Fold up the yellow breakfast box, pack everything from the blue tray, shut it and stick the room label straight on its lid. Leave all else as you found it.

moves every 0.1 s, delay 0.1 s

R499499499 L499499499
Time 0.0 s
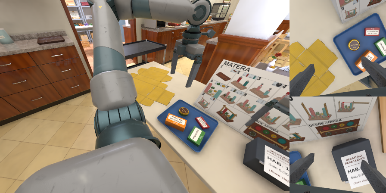C541 R618594296500600500533500406128e625536212 L547570366500600500533500406128e463498379 E570541

R499497499 L499497499
R499492499e500494502 L499492499e502493500
R500484499e500486501 L499484499e502485500
R500475499e500478501 L500475498e502477500
R500468499e499472501 L499468498e502472499
R499466499e499471502 L499466498e502470499
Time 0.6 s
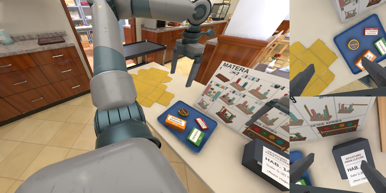C541 R618593296500600500533500406128e625534212 L547570366500600500533500406128e463497378 E570541

R499468499e499471502 L499467499e502470500
R499468499e500471501 L500468499e502470500
R500470498e500472501 L500469499e502470500
R500471498e500473501 L500471499e503471501
R499470498e500472501 L499470499e502471501
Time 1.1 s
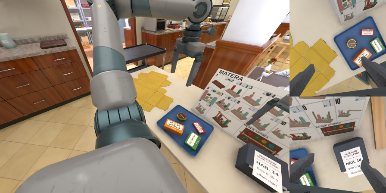C541 R618592296500600500533500406128e625534212 L547569366500600500533500406128e463496378 E570541

R499470499e500471502 L499469499e502471501
R499469499e500471502 L499469499e502470501
R499469499e500471502 L499469499e502470501
R499469499e500471501 L499469498e502469501
R499472499e500472501 L499472498e503470501
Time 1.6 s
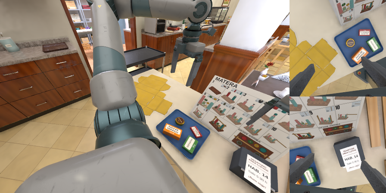C541 R618592296500600500533500406128e625534212 L547569366500600500533500406128e463496378 E570541

R500478499e500476501 L500477498e503474502
R500486498
L499492499
L499497499
hold
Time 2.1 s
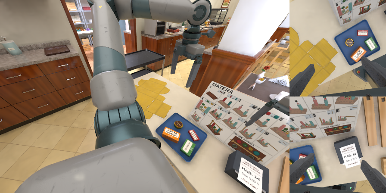C541 R618594296500600500533500406128e625536212 L547571366500600500533500406128e463498379 E570541

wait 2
R499498499 L499498499
L498499500500499500500
L497499502500498499500
L495500504499497499500
L493501507499496498500
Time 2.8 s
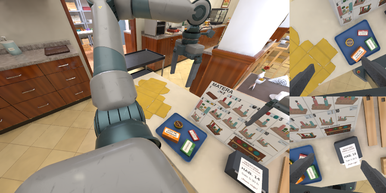C541 R618594296500600500533500406128e625535212 L547570367500600500534500406128e462499379 E570541

L492503508498495498500
L491504510498495498500e487515506
L490505511497494498500e486517506
L490507512497494497500e484520506
L489509512496493497500
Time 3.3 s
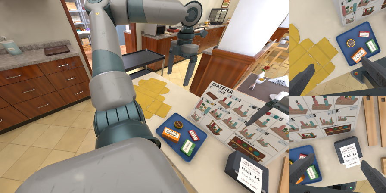C541 R618594296500600500533500406128e625536212 L544572371503600497541496409128e456506381 E570541

L489511512496493497500
L489513512495492497500
L491516511495492497500
L493518510494492497500e489537511
L495520508494493498500e492540512
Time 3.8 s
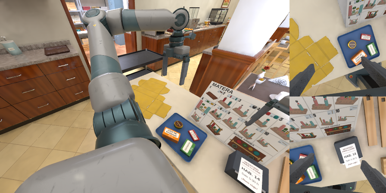C541 R618594296500600500533500406128e625535212 L540577376509599491549488414128e449518384 E570541

L497522506493494498500e495543513
L500524504493495498500e498546513
L504525501493496498500e502547513
L508526498493497498500e507548513
L512526495493498499500e512547513
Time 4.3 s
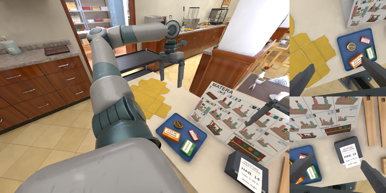C541 R618594296500600500533500406128e625536211 L540587378513597482555477420128e448535389 E570541

L515526492493499499500e518549514
L519525489493500500500e524548513
L524524487494501500500
L528522484495502500500e535543513
Re499500502 L530520482496503500500e539538511
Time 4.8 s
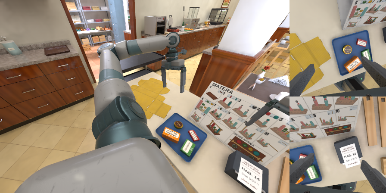C541 R618594296500600500533500406128e625536211 L547597375514595472556469423128e456552393 E570541

L532516480497504500500e542530510
L534514478499505501500e546526509
L537510476500506501500e551521508
L537507476501507502500e554517506
L536504477502507502500e554511504
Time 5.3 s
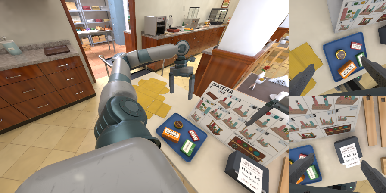C541 R618594296500600500533500406128e625535211 L560603368511594469551468421128e473562397 E570541

L535501477504507502500e551504503
L534499478505507501500e551500501
L532496479506507501500e551495499
L531494480507506502500e550492498
L529492481508506502500e547487497
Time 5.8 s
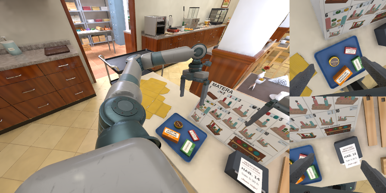C541 R618594296500600500533500406128e625535211 L575604359505596474544474414128e492562397 E570541

L527491483509506502500e544486496
L525488485509505501500e541482495
L523488487509505501500e538482494
Re500502502 L521487488509504501500e534480493
Re500502502 L518487490509504501500e531480493
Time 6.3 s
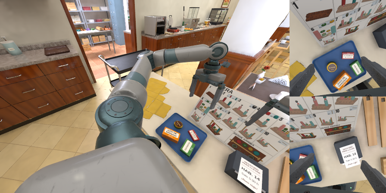C541 R617594296500600500533500406128e625535212 L584601354501599484538484409128e508555395 E570541

L516488492509503500500e529481492
L514488493508503500500e523481493
L512489494507502500500e521483493
L510490495506502500500e517485494
L508491496506501500500e516488494
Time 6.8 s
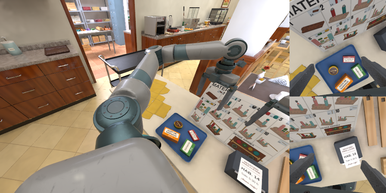C541 R617594296500600500533500406128e625535212 L590597352500600494535495406128e516548393 E570541

L506492497505501500500e513491495
L504494497e510493496
L502496498502501500500
L501497498
hold
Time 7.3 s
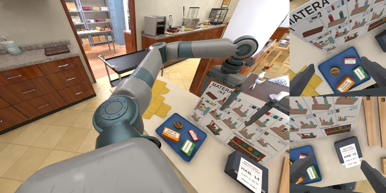C541 R617594296500600500533500406128e625536212 L592595351500600500533500406128e519545391 E570541

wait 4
L499498498
L498498497
hold
L499498498
hold
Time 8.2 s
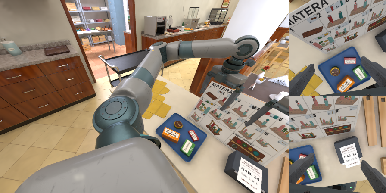C541 R617594296500600500533500406128e625536212 L592594351500600500533500406128e520545391 E570541

hold
E494500
E475502
E447504
E414507
E384509
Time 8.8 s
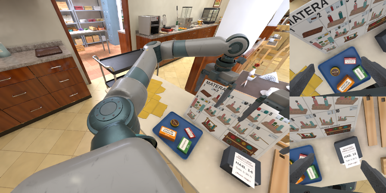C542 R609594309500600500544500410128e626535227 L577594361500600500544500410128e501545392 E564542

E359511
E343512
E335512
E337512
E349511
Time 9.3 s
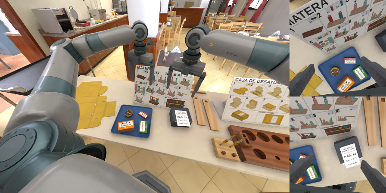C545 R528593363500600500594500465128e597534314 L470593379500600500594500465128e392544350 E521545

E369510
E397508
E431505
hold
hold
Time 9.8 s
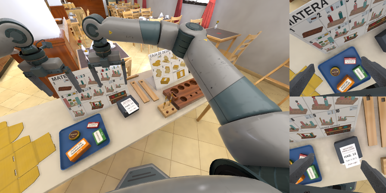C548 R451592356500600500597500523128e535534355 L394593337500600500597500523128e346543269 E487548

hold
hold
hold
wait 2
B499502502
B498508507
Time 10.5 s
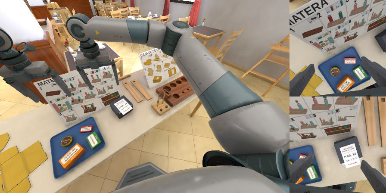C548 R447592355500600500596500526128e531534356 L390593333500600500596500526128e345543264 E485548

B495518515
B491528524
B488537532
B485544539
B483551545
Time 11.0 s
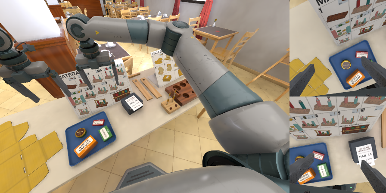C548 R447592354500600500596500526128e531534355 L390592333500600500596500526128e344543263 E485548

B480557551
B479562555
B477566559
B476568561
B475568561
